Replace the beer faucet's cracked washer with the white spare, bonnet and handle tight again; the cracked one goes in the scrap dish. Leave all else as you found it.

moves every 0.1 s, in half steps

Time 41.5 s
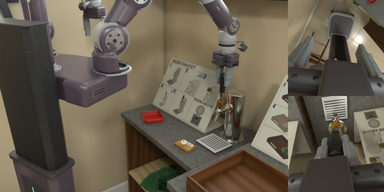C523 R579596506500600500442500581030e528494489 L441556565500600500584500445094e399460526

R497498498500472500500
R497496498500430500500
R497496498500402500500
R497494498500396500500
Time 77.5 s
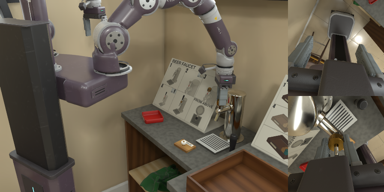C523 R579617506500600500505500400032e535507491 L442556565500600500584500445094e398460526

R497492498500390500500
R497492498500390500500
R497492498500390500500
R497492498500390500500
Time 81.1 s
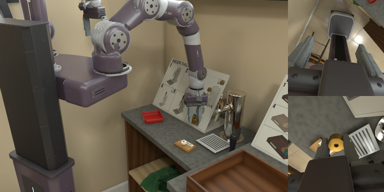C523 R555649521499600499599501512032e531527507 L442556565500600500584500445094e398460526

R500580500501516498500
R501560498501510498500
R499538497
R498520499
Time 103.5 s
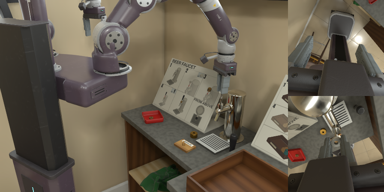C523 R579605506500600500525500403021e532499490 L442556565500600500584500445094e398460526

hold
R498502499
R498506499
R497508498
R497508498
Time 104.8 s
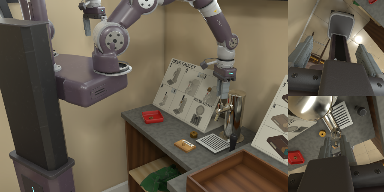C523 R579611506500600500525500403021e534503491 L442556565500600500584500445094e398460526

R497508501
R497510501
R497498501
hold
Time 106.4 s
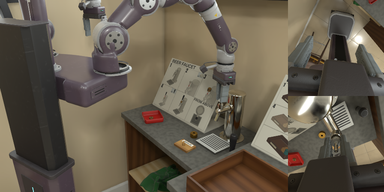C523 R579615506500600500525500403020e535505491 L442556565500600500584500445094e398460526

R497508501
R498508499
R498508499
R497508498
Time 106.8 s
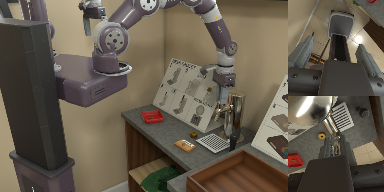C523 R580617506500600500525500403020e536507492 L442556565500600500584500445094e398460526

R496508499
R497498501
hold
R498498499
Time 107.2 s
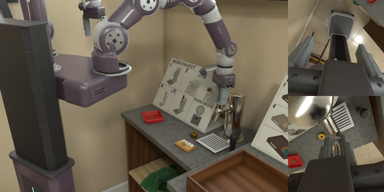C523 R579617506500600500525500403020e536507492 L441556565500600500584500445094e399460526

hold
hold
hold
R497498498500500500520
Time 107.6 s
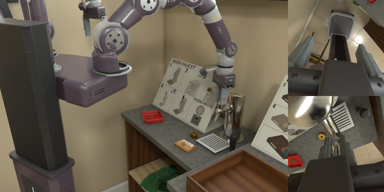C523 R579617506500600500525500403025e536507492 L442556565500600500584500445094e398460526

hold
hold
R497496501
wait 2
R497496501500500500516
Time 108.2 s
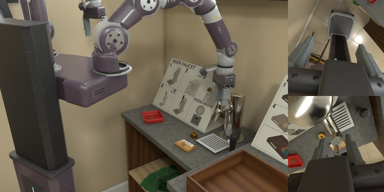C523 R579617506500600500525500403040e536507492 L442556565500600500584500445094e398460526

R497484501
R498468499501500498500
R497442498501498498500
R496424499500494500500
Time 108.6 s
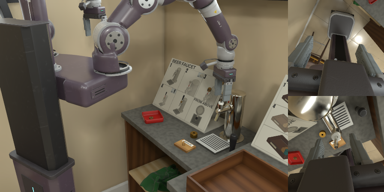C523 R579609506500600500526500404056e534503491 L442556565500600500584500445094e398460526

R486422507500486500500
R473432516500478500500
R454456527499472502500
R435480537499468502500
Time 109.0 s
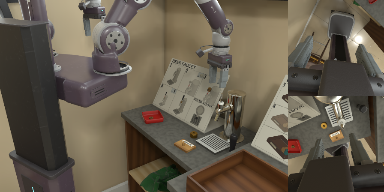C523 R573597510500600500542500409056e527493491 L442556565500600500584500445094e399460526

R425498544499464502500
R424510546500460500500
R432530539500456500500
R444550530502454501500
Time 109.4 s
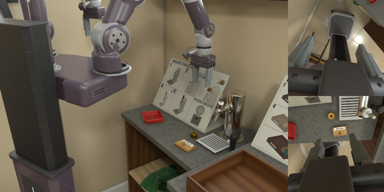C523 R559602519501600499567499426056e520490497 L441556565500600500584500445094e399460526

R466570519501454503500
R483580508502452501500
R493584503502452501500
R497586501500454500500
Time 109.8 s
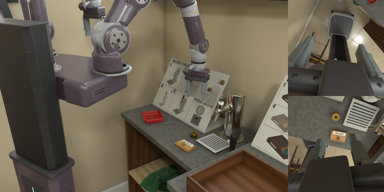C523 R556619521499600500588500453056e524500502 L442556565500600500584500445094e399460526

R498586499501456498500
R498588499501456498500
R498592499501456498500
R498592499501458498500
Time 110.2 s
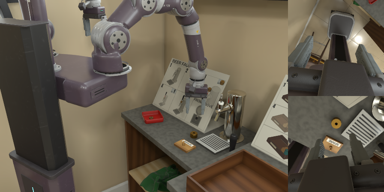C523 R556638521500600500599500483056e529515506 L441556565500600500584500445094e398460526

R498586499501466498500
R498578499501472498500
R500562500501480498500
R501544498501488498500
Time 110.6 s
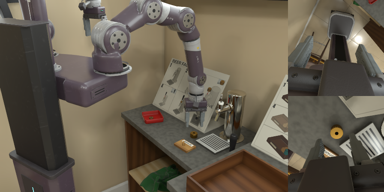C523 R556654521500600500600500501056e532531508 L442556565500600500584500445094e398460526

R501524498501494498500
R498512499
hold
hold
hold
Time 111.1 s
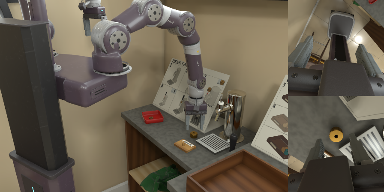C523 R556656521500600500600500503056e533534508 L441556565500600500584500445094e398460526

R498508499
R498518499
R498528499
R500534500
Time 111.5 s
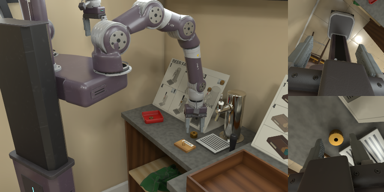C523 R556661521500600500600500503056e533538508 L441556565500600500584500445094e398460526

R498530499
R498520499
R498510499
R498504499
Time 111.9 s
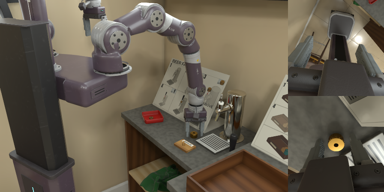C523 R556665521500600500600500503056e533543508 L442556565500600500584500445094e398460526

hold
hold
R498498499500500500460
R498498499500500500460
R497498501500500500460
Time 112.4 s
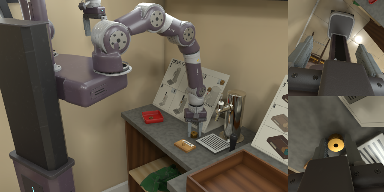C523 R556666521500600500600500503032e533543508 L441556565500600500584500445094e398460526

R497498501500500500490
R498498499500500500490
R498498499500500500490
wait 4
R498486499
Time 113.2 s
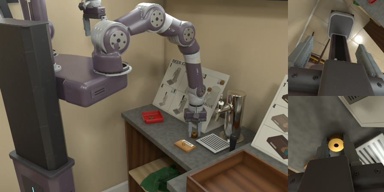C523 R556666521500600500600500503032e533543508 L441556565500600500584500445094e398460526

R498470499
R498448499500498500500
R496430499500494500500
R496410499500492500500
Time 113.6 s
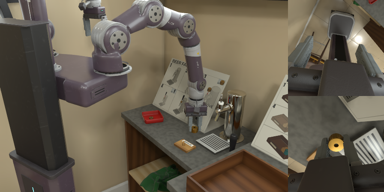C523 R556656521501600500600499505032e533534508 L442556565500600500584500445094e398460526

R498394499499490502500
R498384499499488502500
R499384497499486502500
R506388494499484502500
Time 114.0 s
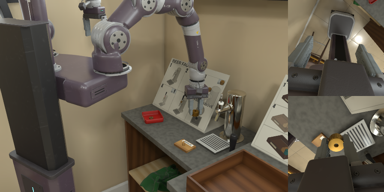C523 R556634521501600500599499513032e529514505 L441556565500600500584500445094e399460526

R518388488499484502500
R534398477499486502500
R551406466500486500500
R565420456500486500500
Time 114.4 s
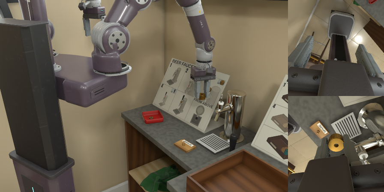C523 R563612517500600500597500524032e526498498 L441556565500600500584500445094e399460526

R571434453500488500500
R565448456499490502500
R552462465498492499500
R538484475
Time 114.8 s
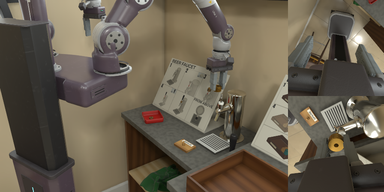C523 R576601508499600500595500531032e529495491 L442556565500600500584500445094e399460526

R524504485498498499500
R508514491
R502510497
R498504499501500498500
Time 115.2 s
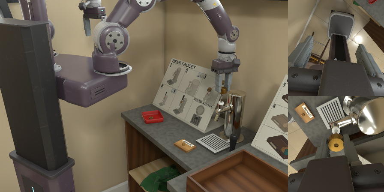C523 R579603506500600500595501532032e531498490 L442556565500600500584500445094e399460526

R496498499
hold
hold
hold
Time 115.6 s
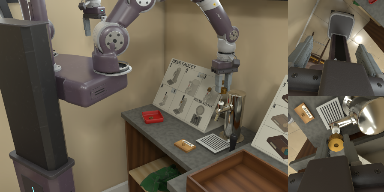C523 R579603506500600500595500532032e531498490 L441556565500600500584500445094e398460526

R497504501
R497508501
R496508499
R497508498
